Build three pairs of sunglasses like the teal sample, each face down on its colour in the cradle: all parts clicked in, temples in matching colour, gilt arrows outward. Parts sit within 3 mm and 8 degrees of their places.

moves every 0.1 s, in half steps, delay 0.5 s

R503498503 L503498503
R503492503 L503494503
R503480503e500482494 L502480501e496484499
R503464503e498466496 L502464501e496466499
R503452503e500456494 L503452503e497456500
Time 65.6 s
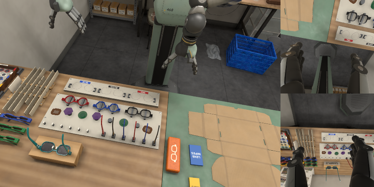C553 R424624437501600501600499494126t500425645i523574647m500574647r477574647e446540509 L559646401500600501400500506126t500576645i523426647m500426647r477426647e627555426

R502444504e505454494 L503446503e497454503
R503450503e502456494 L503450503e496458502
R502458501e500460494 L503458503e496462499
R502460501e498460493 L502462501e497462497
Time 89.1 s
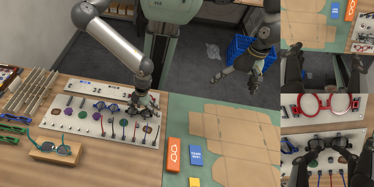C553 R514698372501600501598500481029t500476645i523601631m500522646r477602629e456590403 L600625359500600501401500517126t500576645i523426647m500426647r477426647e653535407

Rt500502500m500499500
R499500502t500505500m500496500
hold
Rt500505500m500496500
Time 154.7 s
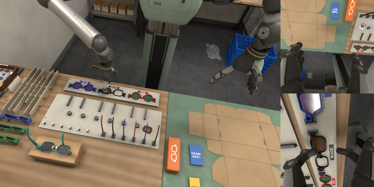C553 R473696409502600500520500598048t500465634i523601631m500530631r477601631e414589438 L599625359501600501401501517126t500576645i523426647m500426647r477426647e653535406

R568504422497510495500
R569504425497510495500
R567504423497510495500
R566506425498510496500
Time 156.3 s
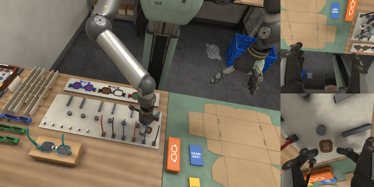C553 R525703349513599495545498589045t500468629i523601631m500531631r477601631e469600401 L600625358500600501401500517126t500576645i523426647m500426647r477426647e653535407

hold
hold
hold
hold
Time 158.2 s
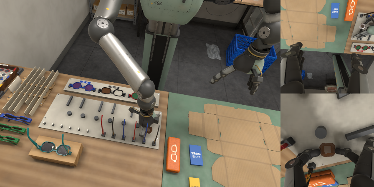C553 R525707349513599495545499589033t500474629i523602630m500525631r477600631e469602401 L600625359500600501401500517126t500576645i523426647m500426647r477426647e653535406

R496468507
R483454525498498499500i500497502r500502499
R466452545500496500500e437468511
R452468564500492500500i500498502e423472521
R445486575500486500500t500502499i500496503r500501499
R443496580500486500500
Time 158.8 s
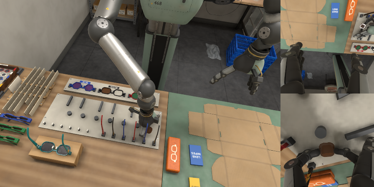C553 R525705349513599495545499589033t500473629i523598633m500524630r477594636e467600401 L600625358500600501401500517126t500576645i523426647m500426647r477426647e653535407

R442496582500488500500i500498501m500497499r500499501
R442496582500488500500i500499501r500498502
R440496583501488498500i500498501r500498501
R440496583501488498500i500498501r500500499
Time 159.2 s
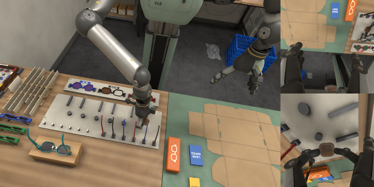C553 R517697360513599495541499591033t500474629i523596635m500524630r477596635e451595406 L600625359500600501401500517126t500576645i523426647m500426647r477426647e653535407

R439496585502488501500i500500499r500501499
R442496582502488501500i500499500r500497502
R444498579500488500500
R453504565500490500500e458492551
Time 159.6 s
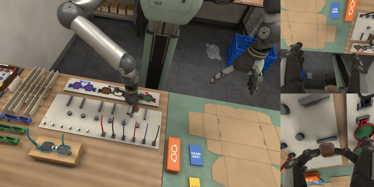C553 R503696380514599496531500595033t500474629i523593637m500524630r477594636e434594416 L600625359500600501401500517126t500576645i523426647m500426647r477426647e653535407

R466510548501492498500
R478522528
R490528515502498501500
R496520507
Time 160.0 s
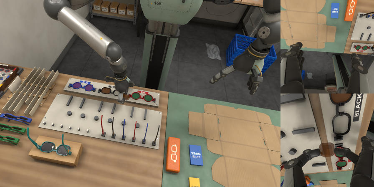C553 R490695397514599497522500598033t500474629i523591638m500524630r477592637e420592430 L599625359500600501401500517126t500576645i523426647m500426647r477426647e653535407

hold
hold
hold
hold
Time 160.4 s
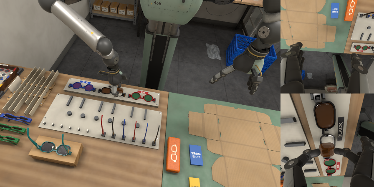C553 R484700404515599498518499598033t500474629i523590638m500524630r477591638e415593436 L599625359501600501401500517126t500576645i523426647m500426647r477426647e653535406

hold
R503498500
R504498498
hold
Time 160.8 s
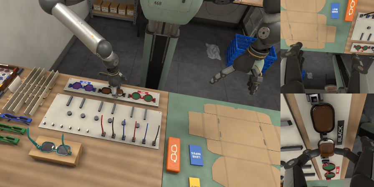C553 R484701405514599498518499598033t500474629i523590638m500524630r477591638e416594436 L599625359501600501401500517126t500576645i523426647m500426647r477426647e653535406

hold
hold
hold
hold
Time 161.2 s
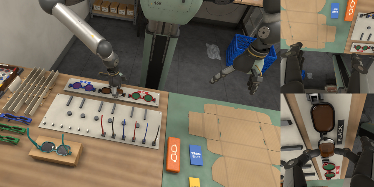C553 R485701404514599498518499598033t500474629i523590638m500524630r477591638e416594436 L599625359501600501401500517126t500576645i523426647m500426647r477426647e653535406

hold
R497500503502500501500
R496502502503498503500
R496506502
R497508503503500500500m500498500
Rt500501500m500499500
R500500503500500500500t500499500m500501500
hold
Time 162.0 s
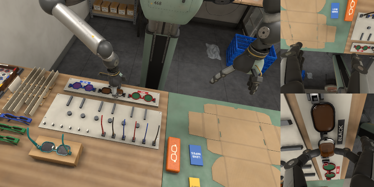C553 R484701404513599499517498598033t500474629i523590638m500524630r477591638e417594435 L599625359501600501401500517126t500576645i523426647m500426647r477426647e653535406

Rt500498500m500502500
R500498500t500496500i500505496m500505500r500505496
Rt500495500i500508495m500505500r500508494
Ri500510493r500509493
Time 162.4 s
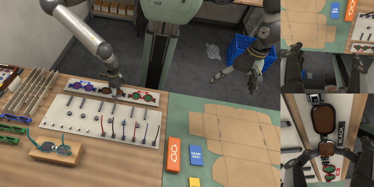C553 R484702405513599501517497598033t500474629i523590638m500524630r477591638e417594435 L599625359501600501401500517126t500576645i523426647m500426647r477426647e653535406

Ri500508495r500507494
Rr500505496
Ri500502498
R500494503
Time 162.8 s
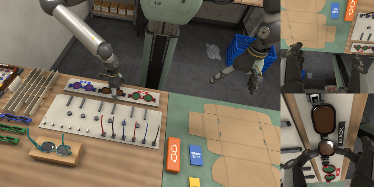C553 R484702404513599501517497598041t500470628i523596634m500529630r477596634e417594435 L599625359501600501401500517126t500576645i523426647m500426647r477426647e653535406

R502490504i500502498
R502492513500500506500i500504496
R506496524501500511500i500504496
R509498532500500516500
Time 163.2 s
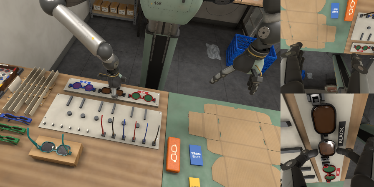C553 R484702404513599501517497598044t500468628i523601631m500530630r477602629e417594435 L599625359501600501401500517126t500576645i523426647m500426647r477426647e653535406

R511500533500500516500i500504496
R506508524499500510500i500504496
R502516513
R500520506500500503500
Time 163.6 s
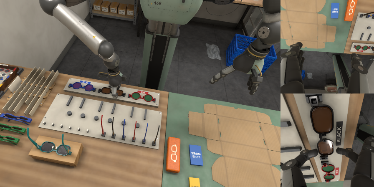C553 R484701407509600501517497598044t500468628i523600632m500530630r477602629e418594433 L599625359501600501401500517126t500576645i523426647m500426647r477426647e653535406

R500520503
R500524506t500500502
R499528507
Rt500498506
